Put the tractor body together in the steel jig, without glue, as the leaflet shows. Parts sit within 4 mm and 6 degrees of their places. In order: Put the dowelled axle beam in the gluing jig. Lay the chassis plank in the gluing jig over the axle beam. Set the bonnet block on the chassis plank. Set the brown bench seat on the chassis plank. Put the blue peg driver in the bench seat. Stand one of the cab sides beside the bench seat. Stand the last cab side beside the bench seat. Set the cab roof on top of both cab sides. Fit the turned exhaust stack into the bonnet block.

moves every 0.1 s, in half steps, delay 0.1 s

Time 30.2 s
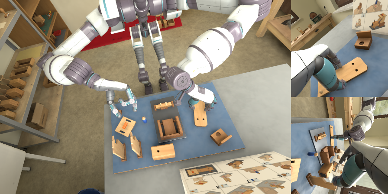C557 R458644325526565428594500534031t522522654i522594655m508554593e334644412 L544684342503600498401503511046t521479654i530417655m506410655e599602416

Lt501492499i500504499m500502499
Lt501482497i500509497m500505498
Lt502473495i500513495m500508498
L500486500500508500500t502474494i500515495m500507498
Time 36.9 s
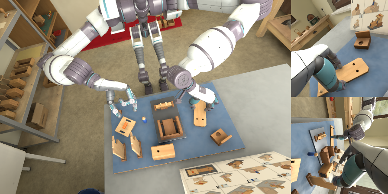C557 R458644325526565428594500534031t522522654i522594655m508554593e334644412 L545684342503600498401504516046t521480653i530418655m506407655e601602417

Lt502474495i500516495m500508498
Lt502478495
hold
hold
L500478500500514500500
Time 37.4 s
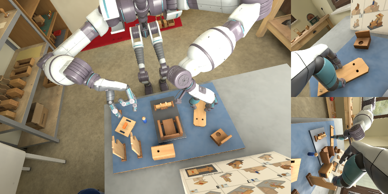C557 R458644325526565428594500534031t522522654i522594655m508554593e334644412 L545684342503600498401503516038t521474653i530418655m506412653e601602417

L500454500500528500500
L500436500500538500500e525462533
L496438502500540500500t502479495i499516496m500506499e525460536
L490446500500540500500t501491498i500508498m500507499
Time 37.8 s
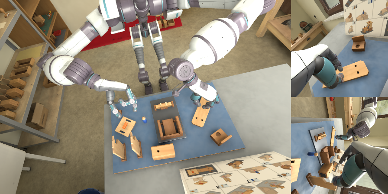C557 R458644324526565428594500534031t522522654i522594655m508554593e334644412 L545677342503600498405503531012t523457649i530432651m506416653e604598421

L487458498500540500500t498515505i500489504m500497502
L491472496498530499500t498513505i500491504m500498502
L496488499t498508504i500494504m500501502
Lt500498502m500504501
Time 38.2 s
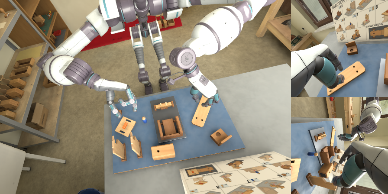C557 R458644324526565428594500534031t522522654i522594655m508554593e334644412 L542668342503600498417504556021t521463652i530427654m506416654e608593427

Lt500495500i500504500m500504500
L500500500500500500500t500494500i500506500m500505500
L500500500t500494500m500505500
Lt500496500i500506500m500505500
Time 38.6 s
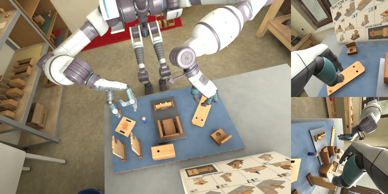C557 R458644324526565428594500534031t522522654i522594655m508554593e334644412 L542668342503600497417504556011t521458653i530431655m506422655e609593427

Lt500496500m500505500
Lt500496500m500505500
Lt500501500i500493500m500502500
L503506500500498500500t500506500i500488500m500497500
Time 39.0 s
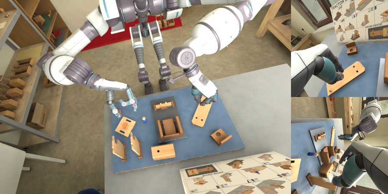C557 R458644325526565428594500534031t522522654i522594655m508554593e334644412 L542668342503600497417504556001t522453653i530436655m506429655e609593427

L506512499t500510500i500487500m500492500
L508516499500496500500t500511500i500487500m500490500
L508516499500496500500t500511500i500488500m500489500
L508516499500496500500t500511500i500488500m500489500
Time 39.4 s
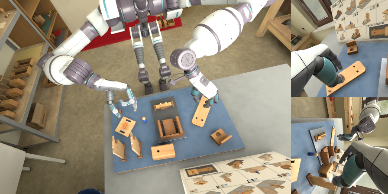C557 R458644325526565428594500534031t522522654i522594655m508554593e334644412 L544670341503600497416504554023t521464653i530420655m506420655e609594427

L507516498500496500500t500512500i500489500m500488500
L507514498500496500500t500512500i500489500m500488500
L506514499500496500500t500512500i500489500m500489500
L507512500500496500500t500512500i500489500m500489500
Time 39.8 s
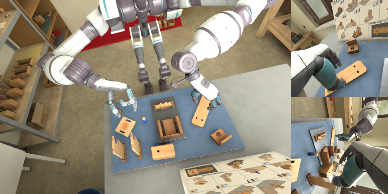C557 R458644325526565428594500534031t522522654i522594655m508554593e334644412 L545673341503600498415504552051t521477653i530406655m506406655e609596426

L506512499500496500500t500511500i500489500m500490500
L506512499500496500500i500493500
L506512499
L506510499500498500500
